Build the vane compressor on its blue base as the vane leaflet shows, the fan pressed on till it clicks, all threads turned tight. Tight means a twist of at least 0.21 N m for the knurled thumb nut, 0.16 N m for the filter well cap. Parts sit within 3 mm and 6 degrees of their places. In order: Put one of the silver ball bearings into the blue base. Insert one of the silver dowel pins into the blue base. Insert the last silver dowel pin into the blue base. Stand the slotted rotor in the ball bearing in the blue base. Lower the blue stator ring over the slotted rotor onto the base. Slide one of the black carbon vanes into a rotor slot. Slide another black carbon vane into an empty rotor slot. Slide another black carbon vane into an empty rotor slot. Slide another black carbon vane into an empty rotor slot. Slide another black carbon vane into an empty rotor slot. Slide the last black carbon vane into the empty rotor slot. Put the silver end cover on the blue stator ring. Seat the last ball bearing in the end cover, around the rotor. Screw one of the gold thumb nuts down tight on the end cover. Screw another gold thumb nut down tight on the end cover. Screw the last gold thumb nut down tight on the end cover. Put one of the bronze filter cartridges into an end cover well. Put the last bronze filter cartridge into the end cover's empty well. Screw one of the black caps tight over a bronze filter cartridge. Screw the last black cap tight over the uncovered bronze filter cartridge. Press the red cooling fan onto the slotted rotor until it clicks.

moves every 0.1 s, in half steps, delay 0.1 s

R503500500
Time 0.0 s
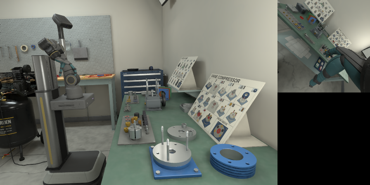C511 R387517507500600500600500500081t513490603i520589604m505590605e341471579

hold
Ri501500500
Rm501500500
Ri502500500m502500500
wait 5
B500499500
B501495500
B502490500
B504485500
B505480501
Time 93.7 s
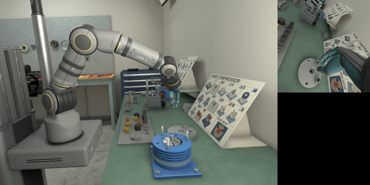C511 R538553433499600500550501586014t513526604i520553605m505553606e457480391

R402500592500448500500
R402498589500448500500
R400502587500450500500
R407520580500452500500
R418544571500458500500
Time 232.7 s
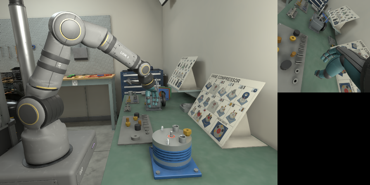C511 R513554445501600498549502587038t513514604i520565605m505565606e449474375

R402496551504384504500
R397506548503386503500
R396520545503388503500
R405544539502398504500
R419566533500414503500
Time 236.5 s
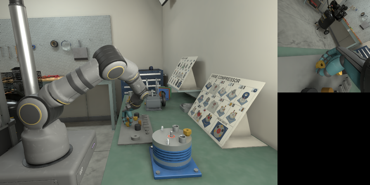C511 R482584461500600500435500576023t513520605i520556606m505555606e478500378

Rt501517496i499493498m500493497
hold
Ri499492498m500492497
hold
hold
R501474499
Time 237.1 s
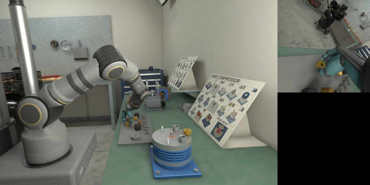C511 R482584461500600500435500576021t513522604i520555605m505555605e478500378

R503446497
R507410490
R514388477
R526382458
R537388438
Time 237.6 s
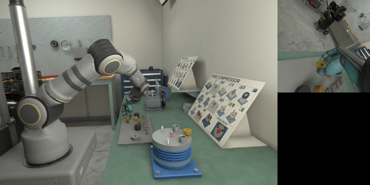C511 R483572460500600500435500576021t513522604i520555605m505555605e474495375

R549404420
R557420405
R565440397500502500500
R569454389
R572470384
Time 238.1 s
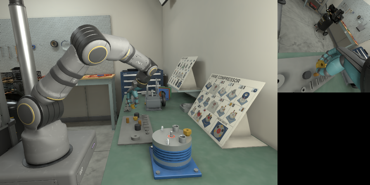C511 R491554446500600500435500576021t513522604i520555605m505555605e467487364

R573480382
R575490381
R575494381
R576498379
R575500381
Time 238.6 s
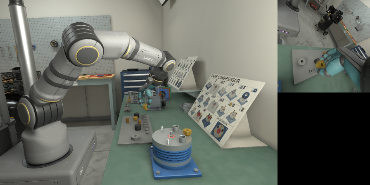C511 R508548420501600500436500577021t513522604i520555605m505555605e466489355

R575502381
R573502379499502501500
R575500381
R571500385
R561502401
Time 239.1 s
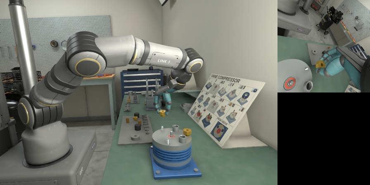C511 R523548395500600500436500577021t513522604i520555605m505555605e470496349

R548502421
R530502451
hold
hold
hold
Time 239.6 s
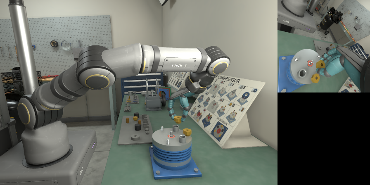C511 R532549380500600500436500577021t513522604i520555605m505555605e475503350

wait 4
R499500501
hold
hold
R500498500
hold
hold
B497503500
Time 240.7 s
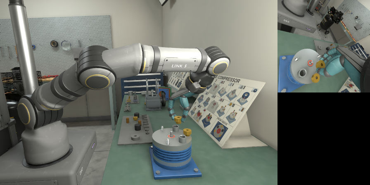C511 R532549381500600500436500577021t513522604i520555605m505555605e475503350

B489513500
B480525500
B473533499
B474532499
B481523500
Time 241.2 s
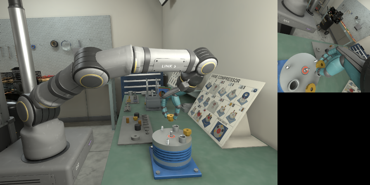C511 R525549389500600500436500577021t513522604i520555605m505555605e468503358

hold
hold
hold
hold
hold
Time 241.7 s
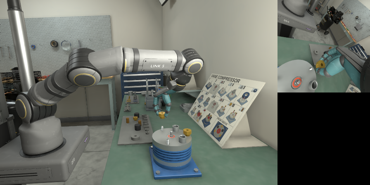C511 R521549394500600500436500577021t513522604i520555605m505555605e463503364

hold
R500502500
R500508500t502515496m499493498
R500530500500502500500
R500548500
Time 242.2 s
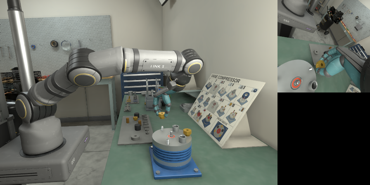C511 R520549394500600500436500577021t513522604i520555605m505555605e463503364

R499544499
hold
hold
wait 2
R501504499500500503500
R501508499
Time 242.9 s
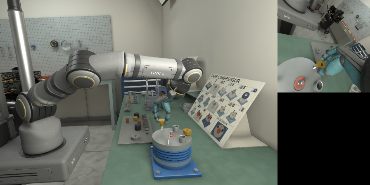C511 R520556394500600500437500578021t513522604i520555605m505555605e463504362

R501514499502500504500
R500516500
R500518500
R500518500
R500514500
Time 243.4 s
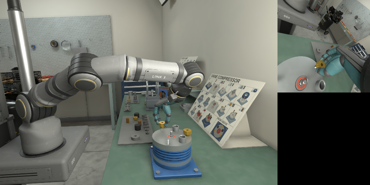C511 R520559394498600500437498578021t513522604i520555605m505555605e464506362

hold
hold
Rt500515496
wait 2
R501500499500548500500
R501500499500598500500
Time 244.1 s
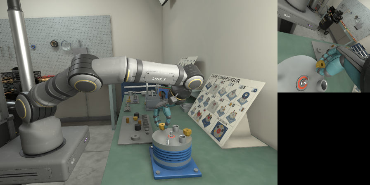C511 R520560394498600500437498578021t513522604i520555605m505555605e464507362

R500500497500638500500t500513497m501494498
R499500499500652500500
R500500500501656501500i499493498
R499502499501656501500
R499502499501656501500
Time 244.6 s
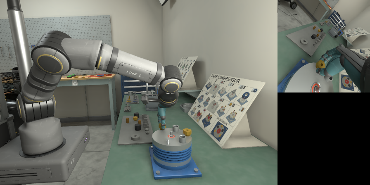C511 R521560394499600501506499600021t512521604i520555605m505555605e446490354

R499504499500650500500
R499504499500628500500t504514497m499495498
R499504499499602499500
R500502497500580500500
R499502499500572500500
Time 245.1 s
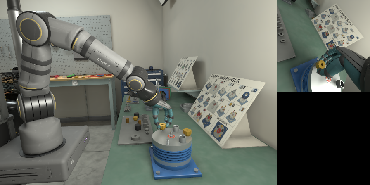C511 R521560394500600502589499546021t510521604i521554605m505555605e431473372

R499502499500568500500
R500502500500568500500
R500502500500568500500t504512497i498493498m500494498
R500502500499570499500
R500502500499574499500
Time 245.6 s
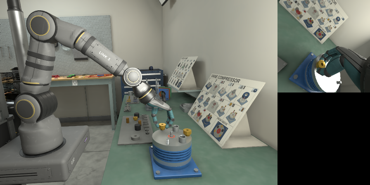C511 R520560394500600502600500492021t511522604i521555605m505556605e428471387

R501502499497596500500
R501502499497622500500
R503502500497644500500
R503502500496654499500
R503502500497656500500
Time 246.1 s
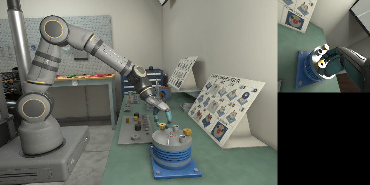C511 R520560394501600502577500436021t513522604i520556605m505555605e434473396

R501502499497656500500
R500502500499654501500
R500502500499646501500
R501502501499610501500
R503502500499568501500t503510498i499495499m500496499
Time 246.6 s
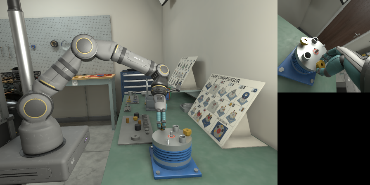C511 R520560394502600499467500406021t512521604i520555605m505555605e453488405

R501502499499532501500t501503500i500498500m500499500
R501502499t500499500i500501500m500501500
R501502499500500500500t500498500
R501502499501482501500t500498500i500502500m500502500
R501500499501438501500t500498500i500502500m500502500
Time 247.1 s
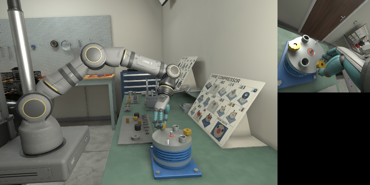C511 R520561394501600498440499420024t512520605i520556605m504556606e459495406

R500500497500394500500t500495500i500505500m500507500
R499498499500360500500t501496500i500505500
R497498500500348500500t501498500m501504500
R499498501500344500500
R499498501500342500500i500501500
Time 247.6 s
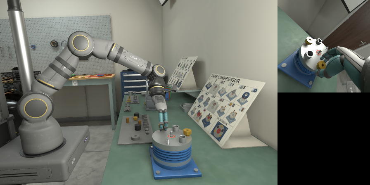C511 R521561394502600499505499400034t513515605i520562605m505563606e446482404

R499498501500342500500
R497498500500346500500
R499498499500370500500
R499498499501398499500
R503498497501420499500
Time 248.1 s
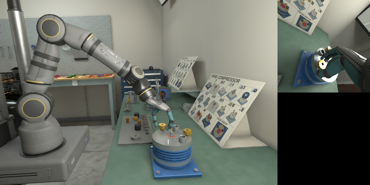C511 R520561394500600501591500459035t513516605i520563605m505563606e430472392

R503498497501428499500
R504498496501430499500
R503498497501428499500e510506432
R503498497501424499500
R504496498501422499500
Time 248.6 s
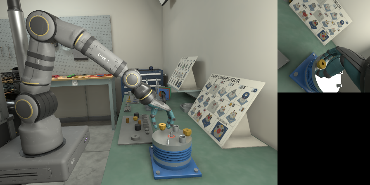C511 R520561394500600500599500513034t513516605i520563605m505563606e429471383

R504494501503408500500
R504494501503384500500
R503494500503362500500
R503496497504348498500
R501498496503344500500
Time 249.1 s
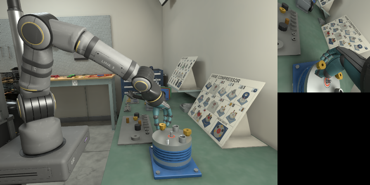C511 R520561394499600500566501575034t513516605i520563605m505563606e436478364

R500502497500344500500
R498504496500344500500t500505500i500495500m500494500
R500504497499344501500
R498504496499370501500t500505500i500495500m500494500
R500502497497418503500t500504500i500495500m500494500
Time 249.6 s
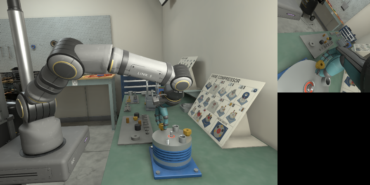C511 R521560394501600501462500592028t513519605i520559605m505559606e457499358

Rt500504500i500499500m500494500
Rt500501500m500498499
Rt500506499i499497499m500497498
Rt500511497i499494498m500494497
R499500499500508500500t501513496i499493498m500493497
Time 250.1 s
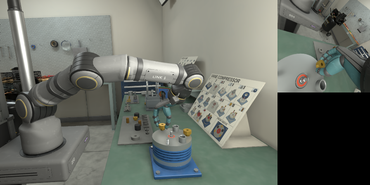C511 R521560394500600500432500573023t513521605i520558605m505556606e464505364

R499500499500550500500
R499500499500598500500t501513496i499492498m500492497
R499498499500636500500i499493499
R499498499500652500500t501513497
R499498499501656501500
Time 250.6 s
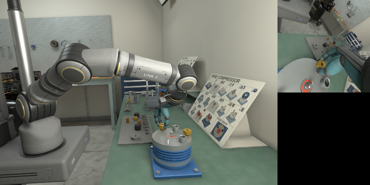C511 R521561394500600499468500595021t513522604i521556605m506556605e457498358

R499500499501658501500
R499500499501658501500
R499502499500654500500
R500502497499632499500t503515496
R500502497499608499500
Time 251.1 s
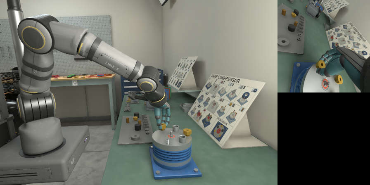C511 R521560394499600500562501578021t511522604i520555605m506555605e436477365

R500502497499588499500
R499502499501580499500
R499500499501576499500
R499500501501574499500
R500500500500574500500
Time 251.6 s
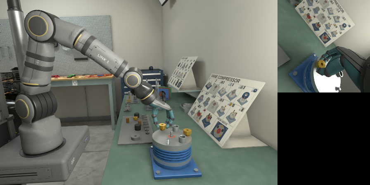C511 R520561394499600500599501516021t512522604i521556605m506555605e429471383

R500500500499574499500t503513497
R501500499497590500500
R501500499497616500500
R501500499497640500500
R503500500497654497500
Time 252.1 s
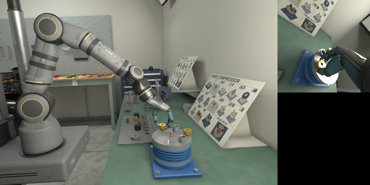C511 R520561394499600501588501453021t513522604i521556605m506555605e431472393

R503500500496658499500
R503500500497658500500e599572550
R500502500499658501500
R500502500500656500500
R500502500499628501500
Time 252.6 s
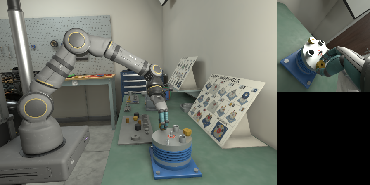C511 R520560394500600500497500400021t512521605i520555605m506555605e448483404

R501502501499586501500t504514496m499495498
R501500499499544501500t502507498i499498499m500497499
R501500499500522500500t500499500i500499500m500499500
R501500499500506500500t500498500i500501500m501500500
R501500499500492500500t500498500m500501500
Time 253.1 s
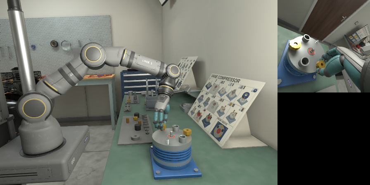C511 R520561394500600500440500420022t512521604i520556605m505555605e459494405

R501500499500456500500t500498500i500502500m500502500
R501500499500410500500t500497500i500504500m500503500
R500500500500372500500t501496500i500507500m500507499
R499498501500352500500t501497500
R499498501500344500500m500504500
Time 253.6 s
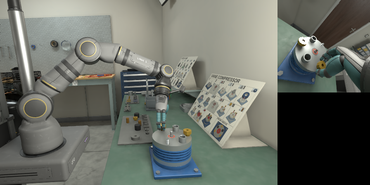C511 R521561394500600500475500403030t512517604i520560605m506559605e452487405

R499498499500342500500
R499500501500342500500
R497500500500344500500
R497500500501360499500
R499498499501386499500
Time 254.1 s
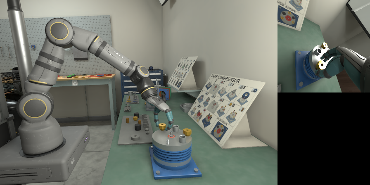C511 R521561394499600500576500435036t512515604i520563605m506563605e434473396

R501498499501410499500
R503498497501422499500
R503498497501426499500
R501498496501426499500e508506430
R503498497501424499500
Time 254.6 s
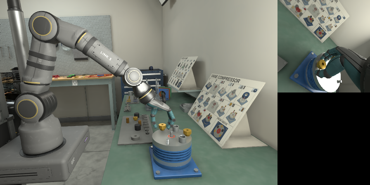C511 R520561394499600500600501500035t512515604i520563605m506563605e429471386

R504496498503422500500
R506494500504412498500
R504494501504390498500
R503494500504366498500e560566394
R503496500503350500500
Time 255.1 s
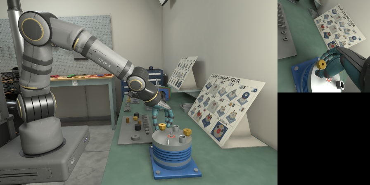C511 R520561394499600499582501557035t512515604i520563605m506563605e433475369

R503498497503344500500
R501500496501344501500
R500502494501344501500t500506500i500495500m500495500
R500502497500344503500
R499502499500364503500t500506500i500494500m500495500
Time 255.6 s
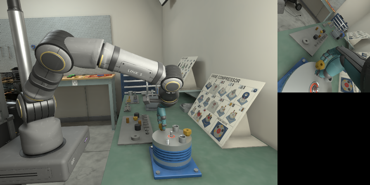C511 R521560394501600500487500599034t512516605i520563605m506562605e452494356

R499502499499410504500t500505500i500494500m500495500
Rt500504500i500494500m500495500
R497500497499486501500t500499500i500499500m500495500
Rt500504499i499497499m500499499
Rt501510497i499495498m500497498
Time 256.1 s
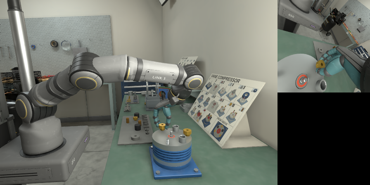C511 R521561394500600500432500574023t513521605i521557606m506556606e464506364

R500500497499502501500t502516496i499493498m500495497
R500500497499540501500i499493498
R499500499500588500500i499492498m500494498
R499498499500630500500
R499498499500650500500
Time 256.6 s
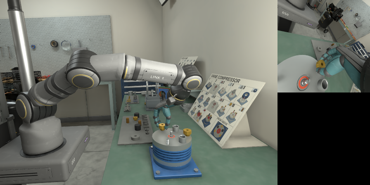C511 R521561394500600500446500584021t512522604i521556605m506556605e461503361

R500500500501658501500
R500500500501658501500
R499500499501658501500
R499502499500656500500
R499502499500638500500
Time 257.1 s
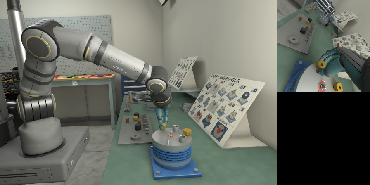C511 R521561394500600500539500592021t512522604i521555605m506556605e440482360

R499502499499612499500
R500502497501590499500
R500502497500580500500
R500500500500576500500
R500500500500574500500
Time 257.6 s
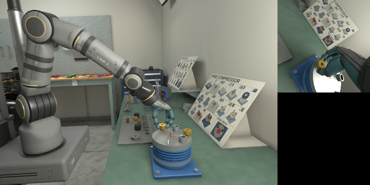C511 R520561394499600500596501529021t511522604i521556605m506556605e430472379

R500500500499574499500
R500500500499574499500
R501500499499586499500t504513496m499493498
R501500499497610500500
R503500497497636500500
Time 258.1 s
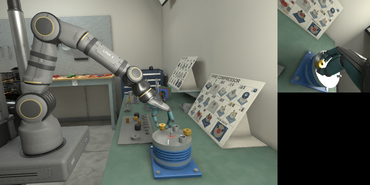C511 R520561394499600501596501470021t511523604i521556605m506556605e429471391

R503500497496652499500
R501500499496656499500
R501500499497658500500
R501500499499658501500
R503500500499658501500i498495499m500496499
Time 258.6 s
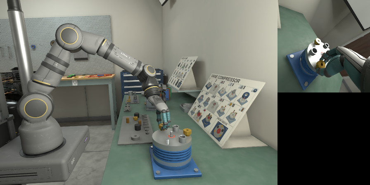C511 R520561394501600501524501403021t513521604i521555605m505554605e442479402

R501500501499636501500
R500500500499594501500
R500500500499552501500t503508499i500497499m500497499
R501500499500524503500t501500500i501499500m500499500
R501500499500508503500t500499500i501500500m500501500
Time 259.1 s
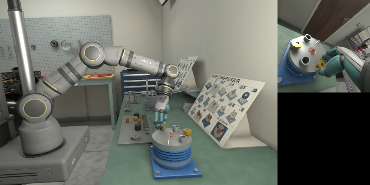C511 R520561394501600500445500417021t512522604i520556605m505555605e458494406

R501500499500494500500t500498500i500501500
R501500499500464500500t500498500i500502500m500502500
R500500497500420500500t500497500i500503500m500502500
R499500499500378500500t500495500i500506500m500507500
R499498499500354500500t501496500
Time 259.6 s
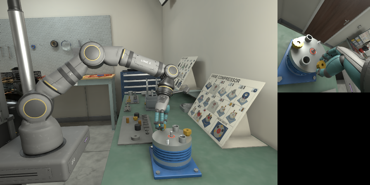C511 R521561394500600500454500411027t512519604i521558606m505558606e456492406

R499498501500344500500t501498500i499504500m500504500
R499498501500344500500
R499500501500342500500
R499500501501342499500
R497500500501356499500
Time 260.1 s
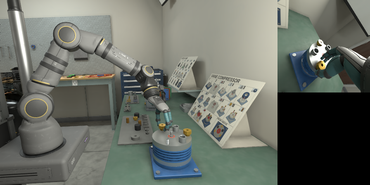C511 R521561394500600500556500417035t512515604i520563606m505563606e437476399

R497498500501382499500
R499496499501406499500
R501498499501422499500
R504498496501428499500
R504498496501428499500
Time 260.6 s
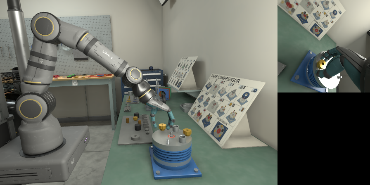C511 R520561394499600500599501487035t512515604i520563606m505563606e429471389

R504498496501426499500e512508426
R504498498501422499500m501501500
R504496501501418499500
R504496501503396500500
R503496503503372500500
